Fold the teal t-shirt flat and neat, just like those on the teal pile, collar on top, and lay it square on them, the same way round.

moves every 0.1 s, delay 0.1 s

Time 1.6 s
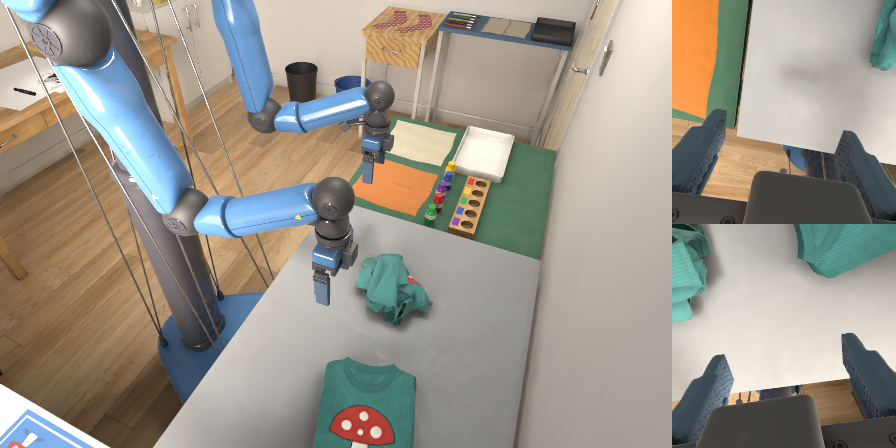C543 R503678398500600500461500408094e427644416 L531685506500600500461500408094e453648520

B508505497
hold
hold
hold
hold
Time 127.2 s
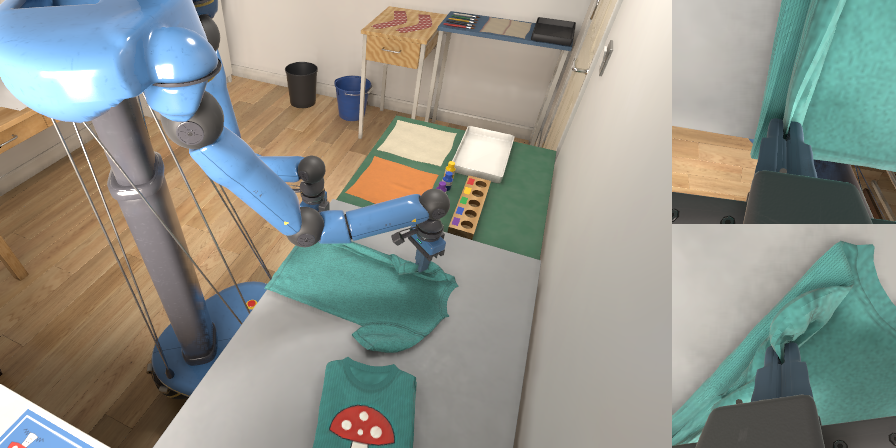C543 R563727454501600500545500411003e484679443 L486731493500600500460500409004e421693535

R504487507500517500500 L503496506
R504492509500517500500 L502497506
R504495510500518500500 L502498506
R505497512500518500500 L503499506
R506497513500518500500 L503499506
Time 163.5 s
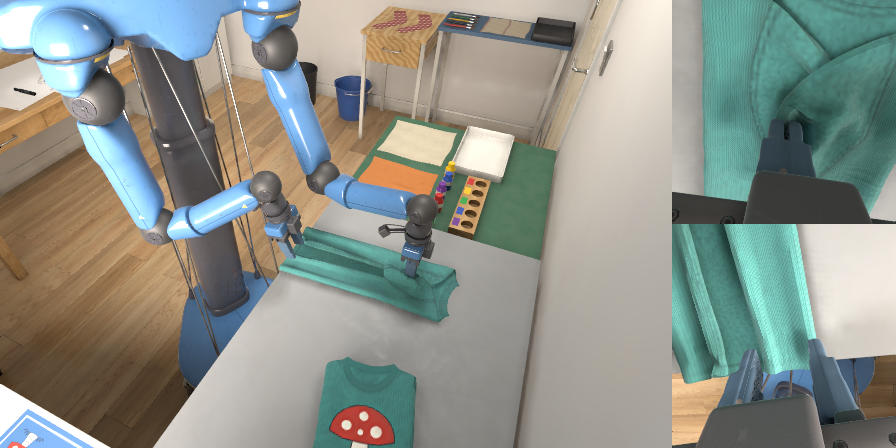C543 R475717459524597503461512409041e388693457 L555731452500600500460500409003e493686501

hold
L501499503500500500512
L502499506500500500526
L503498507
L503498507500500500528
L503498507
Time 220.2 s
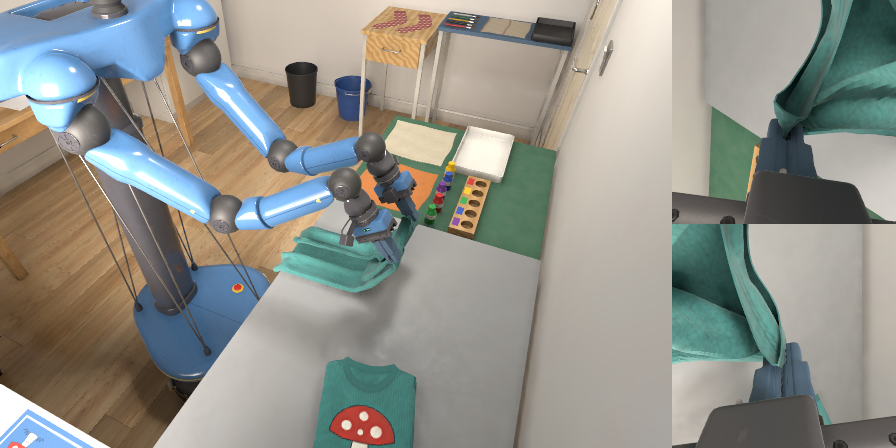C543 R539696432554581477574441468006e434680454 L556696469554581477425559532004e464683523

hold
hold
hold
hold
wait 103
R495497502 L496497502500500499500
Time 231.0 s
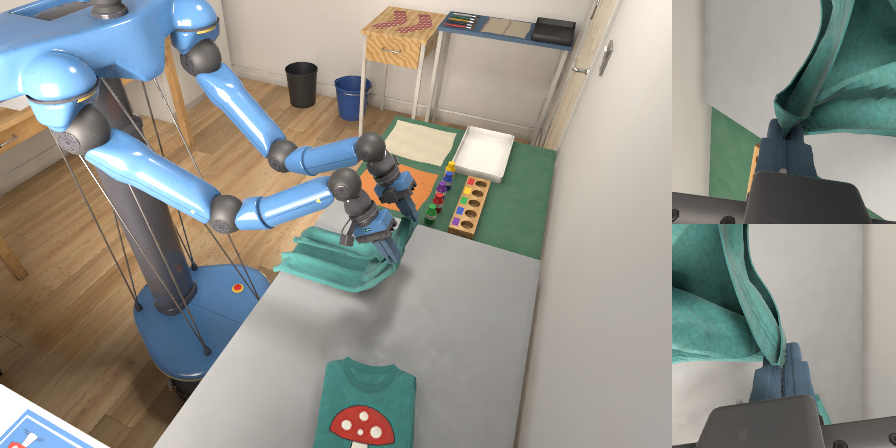C543 R539696432554581477574441468006e434680454 L556696469554581477425559532004e464683523

R490495504499500499500 L491495504
R485493507499500498500 L485493506499500498500
R481491508499500497500 L481491508499500497500
R480491508498500497500 L479490508499500497500
R480491508498500497500 L479491508499500497500
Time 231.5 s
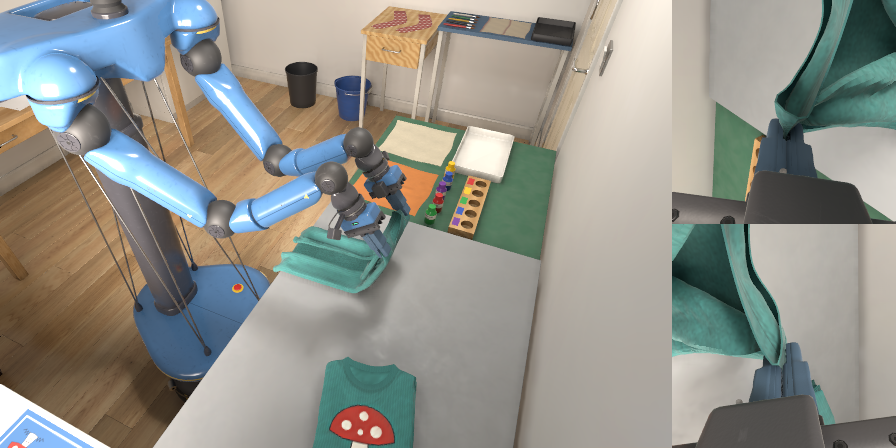C543 R532693435557578475572438469006e430685456 L549693472557578476428562531004e460688525

R480491509499500497500 L480492508498500497500
R481492508499500497500 L481492508498500497500
R480492508498500497500 L480491509499500497500
R480491509498500497500 L480491509499500497500
R479491509499500497500 L479492508499500497500
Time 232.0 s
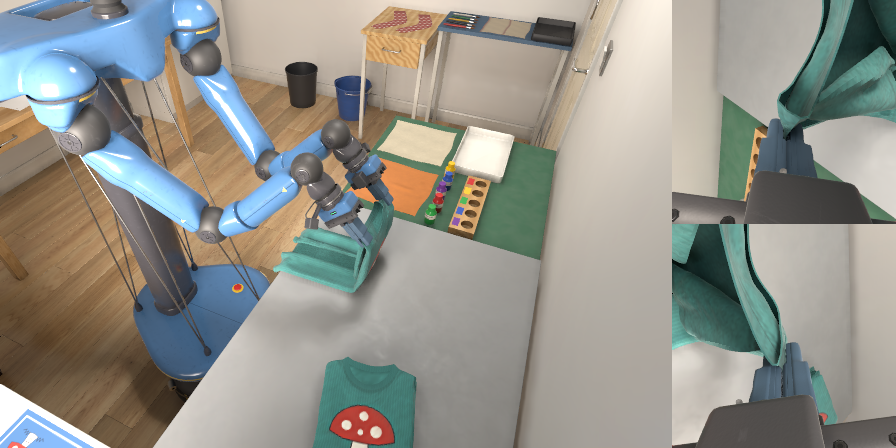C543 R521688439562574473568432471006e422693459 L537688477562574473432568529004e452696528

R479492508499500497500 L479493508499500497500
R480495508499500497500 L480494508499500497500
R480497509499500497500 L480496508499500497500
R479499509498500497500 L479499509499500498500
R479501508498500497500 L479502509499500498500
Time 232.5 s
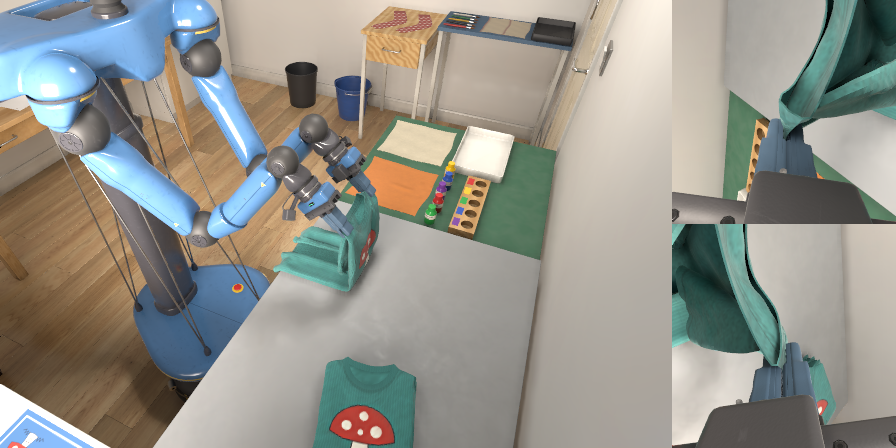C543 R509685444566569472563428472006e414700462 L526685481566569472437572527004e444702531

R479504509499500498500 L479504509499500497500
R479506509499500498500 L479505508498500497500
R480507508499500497500 L480506508498500497500
R481507508499500497500 L481507508499500497500
R481508508498500497500 L481509508499500497500
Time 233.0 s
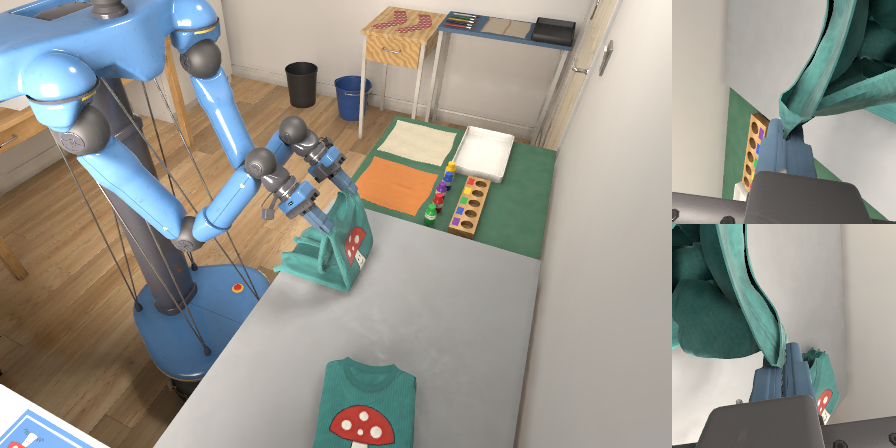C543 R498688449570565470560424474006e402707464 L514688486570565470441576525004e433708538

R482510507498500496500 L482510507498500496500
R483513507498500496500 L483512507498500496500
R484513507498500496500 L484514507499500496500
R488511505499500497500 L487512505499500497500
R491509503499500498500 L491509503499500498500
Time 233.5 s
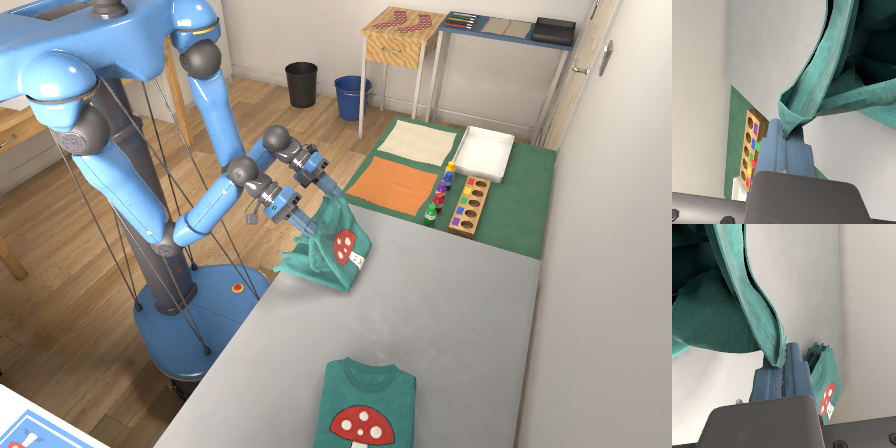C543 R488694453574559468554419477006e387713465 L505695490574559468446581523004e420714548

R496505502
hold
R500500500 L500500500
hold
hold
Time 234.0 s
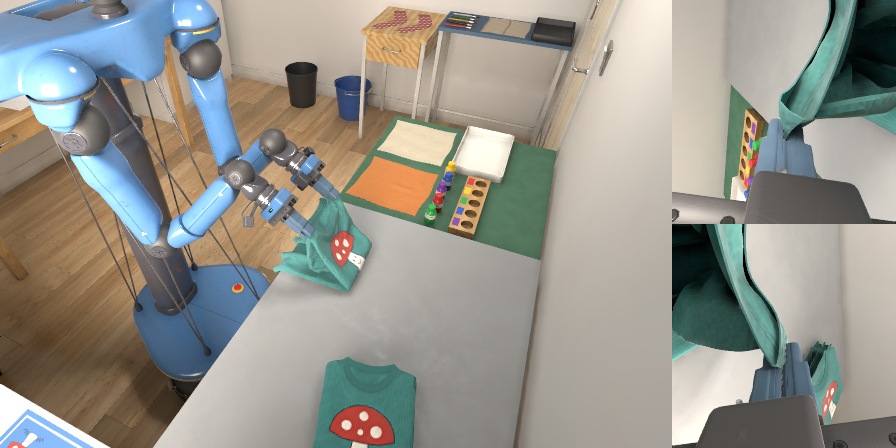C543 R487696453575558468553418477006e382714465 L503696490575558468447582523004e416715551

hold
R500500500
hold
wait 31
R499499501 L499499501499500499500
R497497501 L497498501
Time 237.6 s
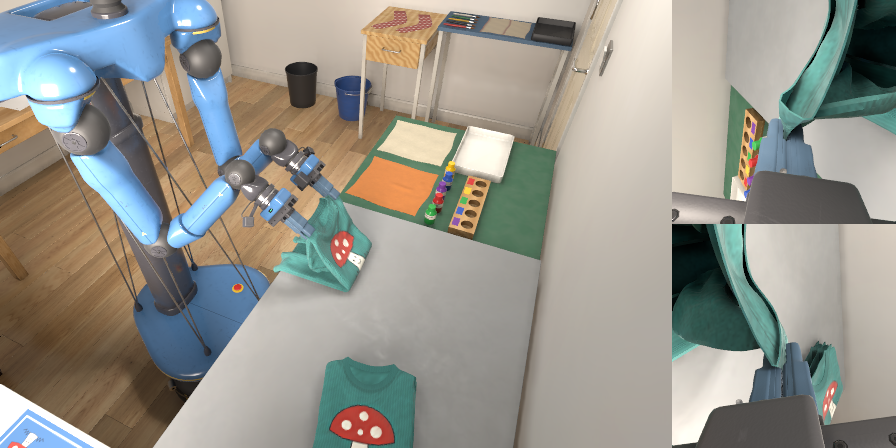C543 R487696453575558468553418477006e382714465 L503696490575558468447582523004e416715551

R496496502500500499500 L496496502
R495495502 L495495502
R494495502 L494495502500500499500
R494495502500500499500 L494495502
R496496502 L496496502
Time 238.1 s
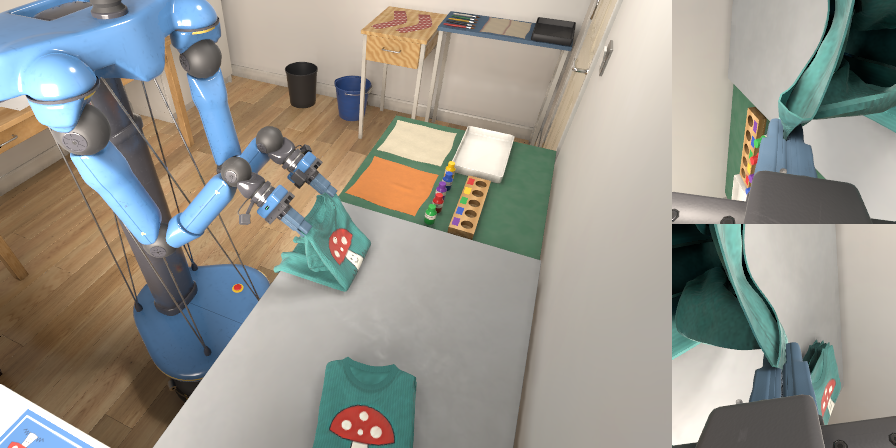C543 R484694454576557468552418477006e381714465 L501694491576557467448582522004e415715552

R497497501 L497497501
hold
L500499500
hold
hold
hold
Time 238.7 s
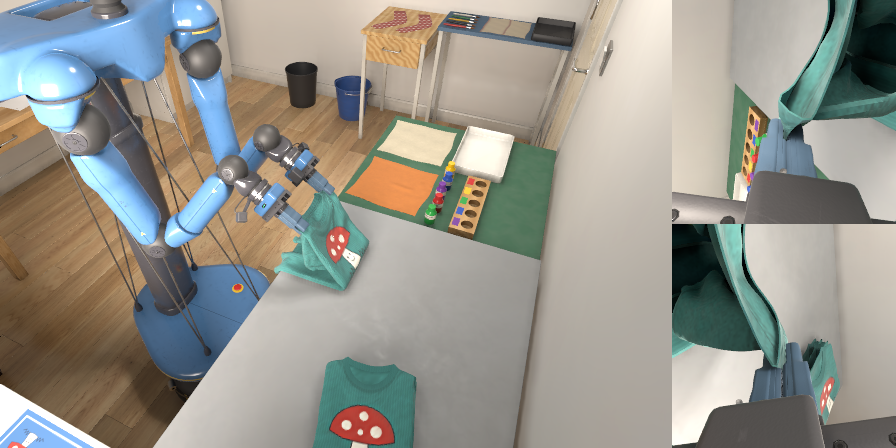C543 R483693455576556468552417477006e380714465 L499693492576556467448583522004e414715552

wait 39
R498503501499500499500 L498503501499500498500
R496507502498500498500 L495507502499500497500
R492511504498500497500 L492510503499500497500
R490513504499500496500 L491513504498500496500
R490514504498500495500 L490515504498501495500
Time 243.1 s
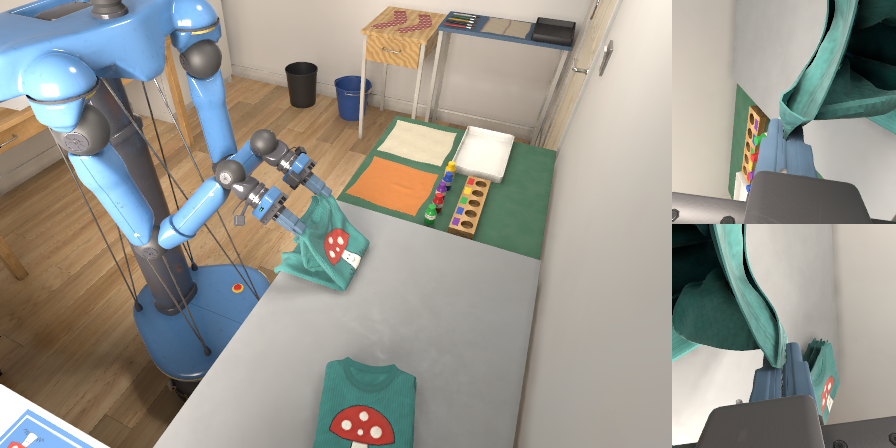C543 R481697456578553466549415479006e375715465 L497697493578553467451585521004e410716556

R491514504498500495500 L490515504498501495500
R491515504498500496500 L490514504498500496500
R490515504498500496500 L490514504498500496500
R490515504498500496500 L490515504498500496500
R490514504499500496500 L490515504498500496500
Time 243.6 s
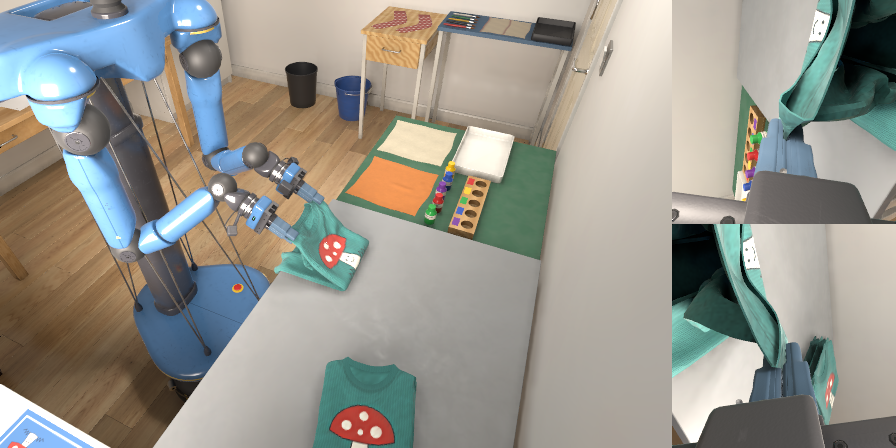C543 R475705458582545464541411482005e360716462 L492705495582545464459589518004e399716569

R490514505499500496500 L490514504498500496500
R490515504498500496500 L490514504498500496500
R490515504498500496500 L490515504498500495500
R490515504498500496500 L491515504498500495500
R491515504498500495500 L491515504498500496500
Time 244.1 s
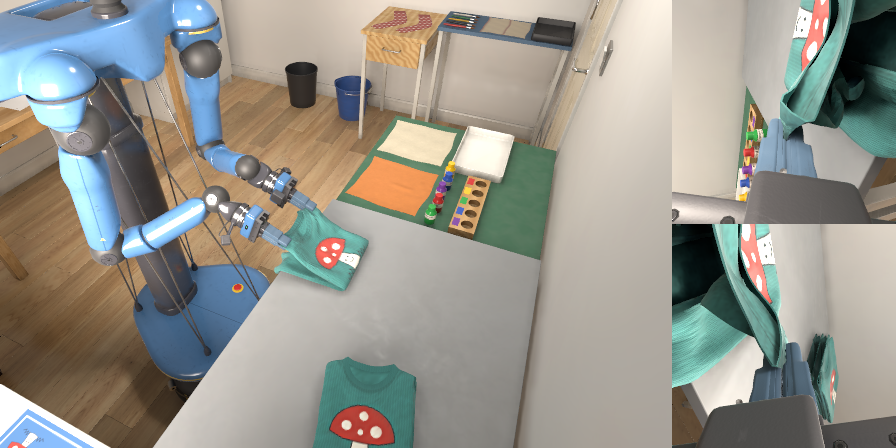C543 R470714460585537463534407485005e348715458 L486714497585537463466593515004e391713580

R491515503498500495500 L491515504498500496500
R491515504498500496500 L491515503498500495500
R492516503498500496500 L492516503498500495500
R493517503498500495500 L493516503498500495500
R494516503498500494500 L494515503497500494500
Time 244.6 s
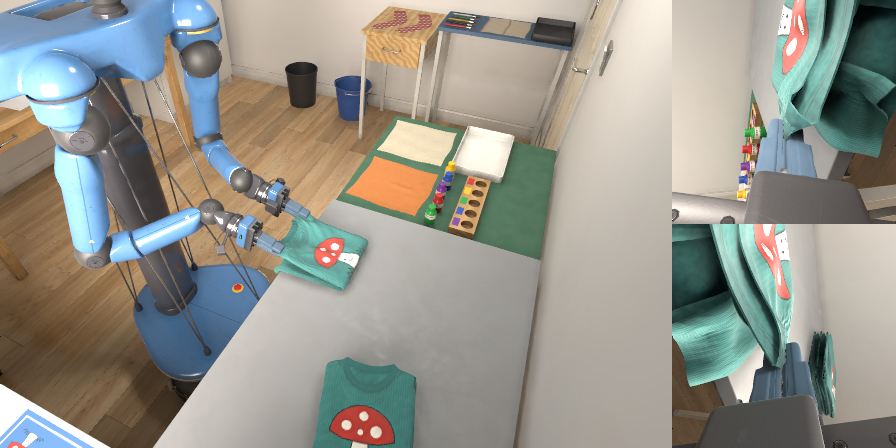C543 R465722462588528462526404489005e340713454 L481722499588528462475596511004e388710589

R495512502498500495500 L495513502498500495500
R497509501498499497500 L497509501498500497500
L499505501
R499501500
hold
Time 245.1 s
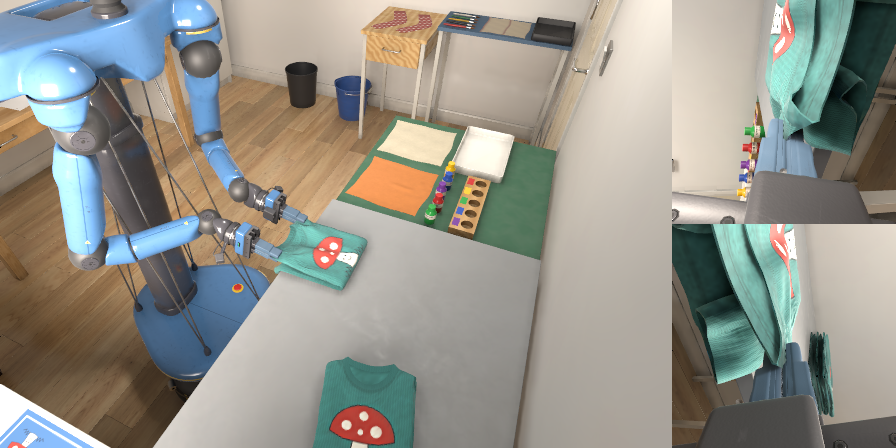C543 R463727463590521462519402492005e338712451 L479728500590521461481598508004e388709592

hold
hold
hold
hold
L500499500500500499500
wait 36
R500501500500501499500 L499501500500500499500
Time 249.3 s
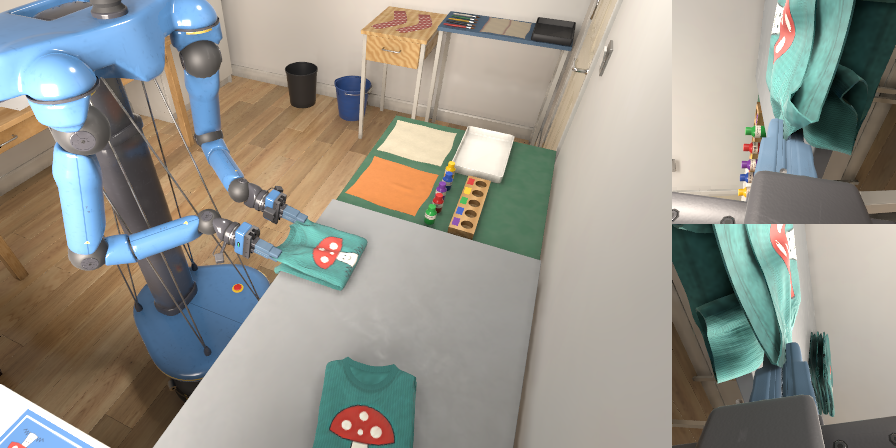C543 R463727463590521462520402492005e338712451 L480727500590521461481598508004e388709592

R500503500499501498500 L499503500499500498500
R499504500498500497500 L499504500499500497500
R499505501498500496500 L499505500498500496500
R499506501498500496500 L499506501498500496500
R498506500498500496500 L499506501498500496500
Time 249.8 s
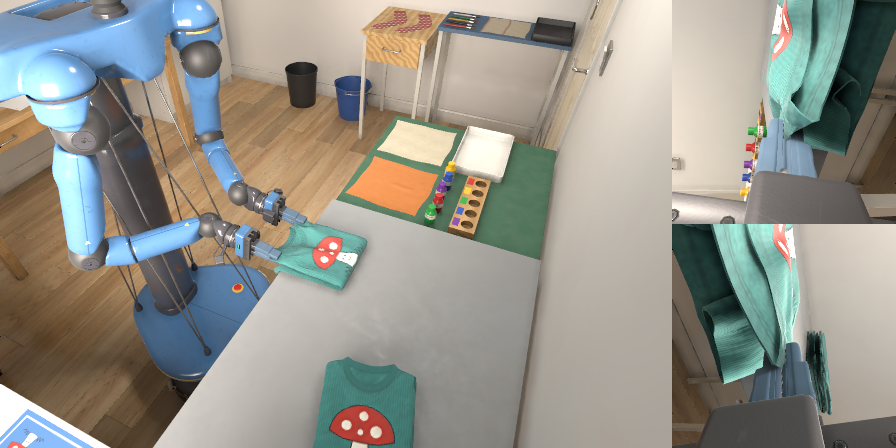C543 R463729463590516461515401494005e338712451 L479729500591516461485599506004e388709593

R498505500499500497500 L499505501499500497500
R499503501499500498500 L499503500499500497500
hold
R500500500500500499500
hold
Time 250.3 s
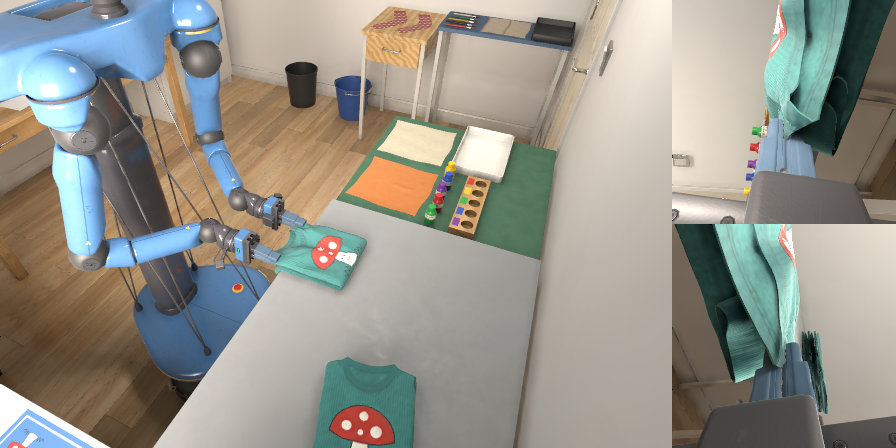C543 R462732463591511460510401496005e338712451 L479732500591510461491599504004e389709593

R500500500
R500500500500500500510 L500499500500500500510
R500499500500500500504 L500498500500500500506
R500497500500500500513 L500497500500500500515
R500495500 L500496500
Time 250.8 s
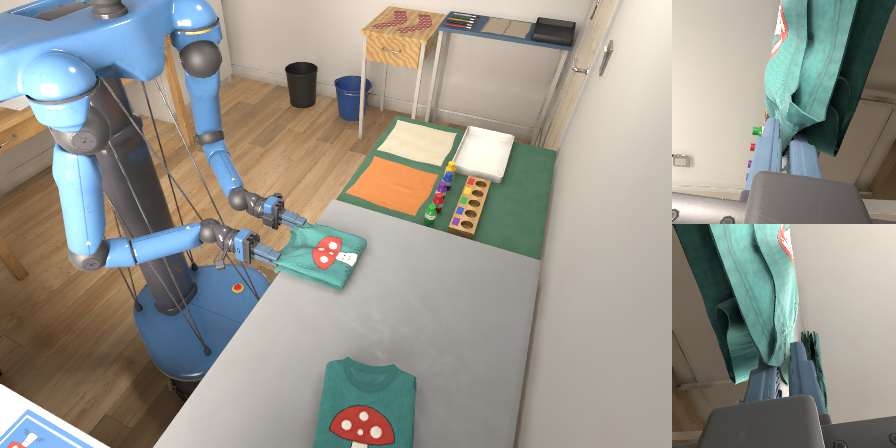C543 R462731463591510460510401496015e338712451 L479731500591510461490599504014e389709593

R501495500500500500513 L500496500500500500519
R501496500 L500496500
R500496500 L501495500
R500496500
R500498500
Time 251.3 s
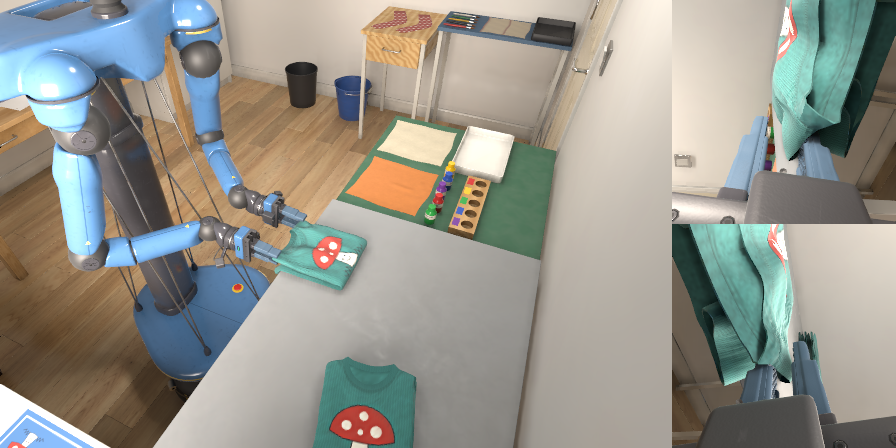C543 R462729463591510460510401496024e338712451 L479729500591510461490599504028e389709593

hold
hold
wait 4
R496498501500500500504 L496498502500500500504
R492497503500500499512 L491496504500500499512
R488497506499500498500 L488496505499500498500
